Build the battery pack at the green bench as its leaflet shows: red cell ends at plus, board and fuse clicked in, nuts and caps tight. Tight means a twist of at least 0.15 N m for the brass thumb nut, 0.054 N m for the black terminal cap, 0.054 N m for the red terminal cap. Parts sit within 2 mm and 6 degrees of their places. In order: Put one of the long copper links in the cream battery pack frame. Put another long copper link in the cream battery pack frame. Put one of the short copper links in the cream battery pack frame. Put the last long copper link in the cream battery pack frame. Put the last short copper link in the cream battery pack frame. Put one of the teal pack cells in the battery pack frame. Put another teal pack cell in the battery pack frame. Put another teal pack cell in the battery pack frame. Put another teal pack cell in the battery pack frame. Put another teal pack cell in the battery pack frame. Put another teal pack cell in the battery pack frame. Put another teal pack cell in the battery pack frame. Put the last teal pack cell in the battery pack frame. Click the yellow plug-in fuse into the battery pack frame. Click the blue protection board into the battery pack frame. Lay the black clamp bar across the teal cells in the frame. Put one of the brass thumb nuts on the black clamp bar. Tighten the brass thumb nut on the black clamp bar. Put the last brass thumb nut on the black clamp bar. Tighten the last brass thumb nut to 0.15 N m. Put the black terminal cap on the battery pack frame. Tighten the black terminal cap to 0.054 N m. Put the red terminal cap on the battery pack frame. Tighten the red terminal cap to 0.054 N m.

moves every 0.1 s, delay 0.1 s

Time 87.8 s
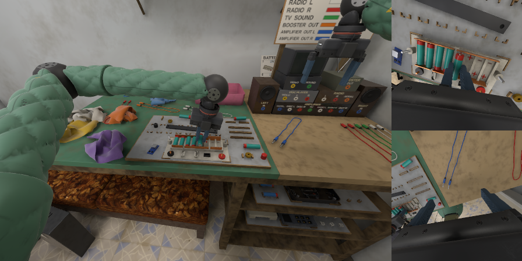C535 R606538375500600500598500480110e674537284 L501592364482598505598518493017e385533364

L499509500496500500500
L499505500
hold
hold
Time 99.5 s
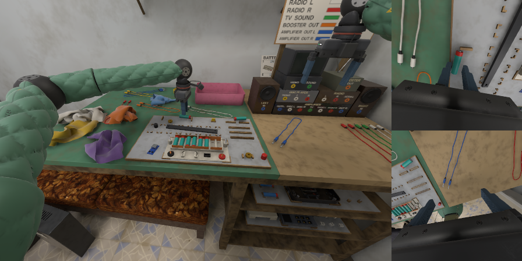C535 R606538375500600500598500480110e674537283 L482591421500600500478500402026e372540358

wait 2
L500505499500501500500
L500511499
L500513499
L499510499
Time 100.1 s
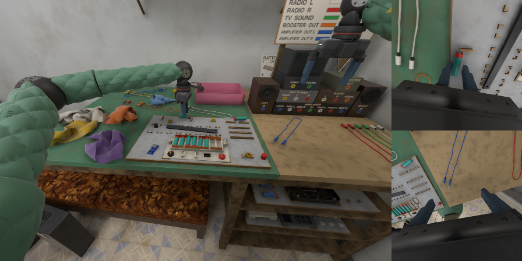C535 R606538375500600500598500480110e674537283 L482594421500600500477500403026e372542359

L499505499
hold
L500499499
L500499499500500500474
hold
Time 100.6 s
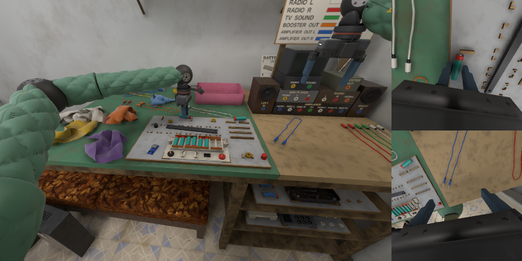C535 R606538375500600500598500480110e674537283 L482597421500600500477500403026e372543359

hold
hold
hold
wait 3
L499489499
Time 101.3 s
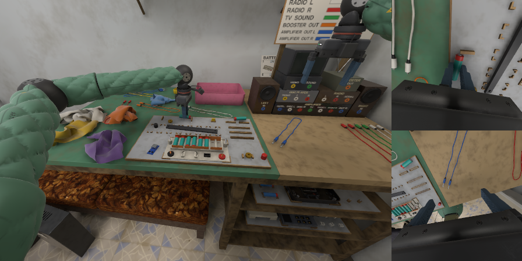C535 R606538375500600500598500480110e674537283 L482597421500600500477500403017e372543359

L499479498501501500500
L502465493501504500500e507485502
L507459485500510501500
L517467468501522503500
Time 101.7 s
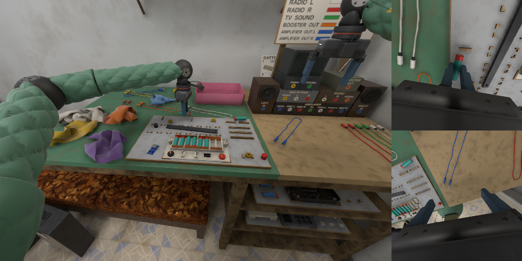C535 R606538375500600500598500480110e674537283 L482589420500600500475500403017e372539358

L527484451501533505500
L530496443501538506500e519494509
L531498442500539506500e522493510
L531498441499540507500e527494512
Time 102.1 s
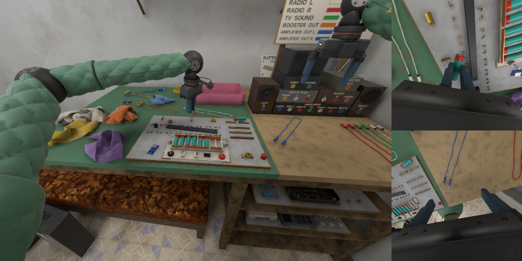C535 R606538375500600500598500480110e674537283 L494581400493600504432499427017e378533360

L531499440498540507500e532497514
L531499441497539507500e535495514
L530500443497538507500
L525506452497532506500
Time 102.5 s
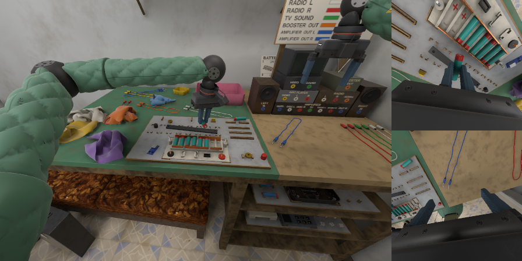C535 R606538375500600500598500480110e674537284 L507581375486599508404488476017e391529366

L518513464497524505500
L508517481498513503500
L502516493
L499510498
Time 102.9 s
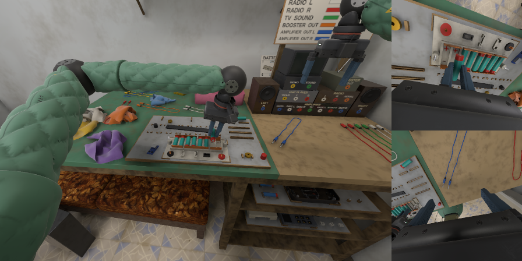C535 R605538375500600500598500480110e673537284 L514587363482598509402481506017e398532369

L499503499
hold
hold
hold
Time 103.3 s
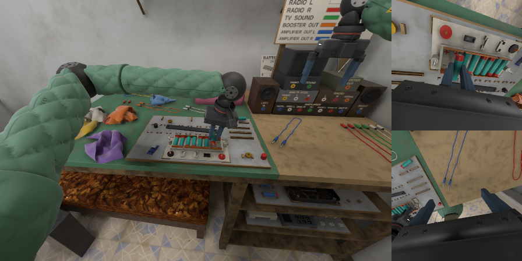C535 R606538375500600500598500480110e674537284 L514589363482598509402482506017e398533369

L499499500
hold
hold
hold
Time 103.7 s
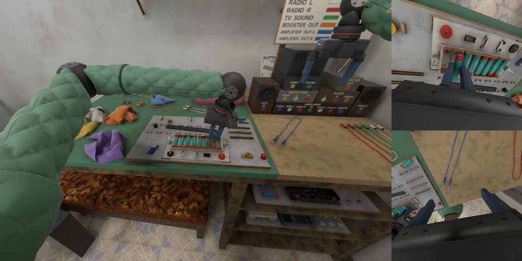C535 R606538375500600500598500480110e673537284 L514589363482598509402482506017e398533369

hold
L499500499
L498501499
L498502499
L499502499
L499501498
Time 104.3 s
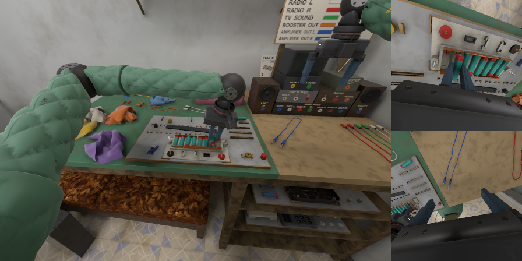C535 R606538375500600500598500480110e674537284 L514590363482598509402482506017e398534369

L499501497499500500500
L499502498497500500500
L499505499495500500500e502508502
L499508500495500500500e502509502
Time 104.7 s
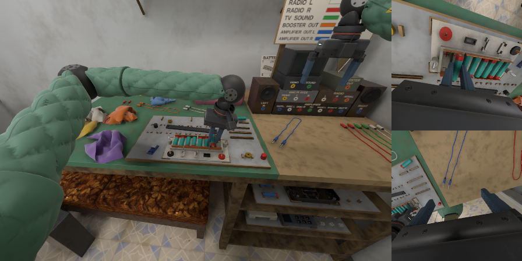C535 R606538375500600500598500480110e673537284 L514591362482598506402482506017e398535369

L499509500496500500500e503510502
L499506500e503507501
Le503505501
hold
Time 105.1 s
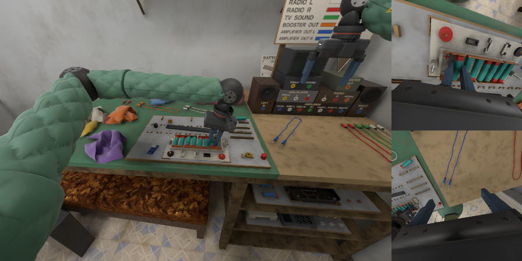C535 R606538375500600500598500480110e673536284 L514594363482598502402482507017e398536369

hold
hold
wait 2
L499499500
hold
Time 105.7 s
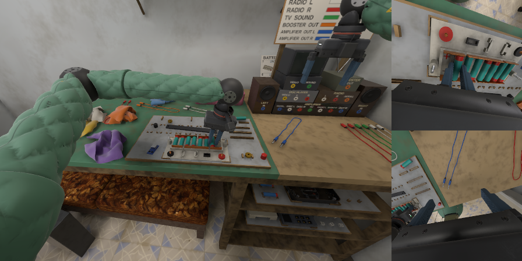C535 R606538375500600500598500480110e673537284 L514594363482598502402482507017e398537370

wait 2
L499499499500500500514
L499499499500500500504
L499497499
L498494499
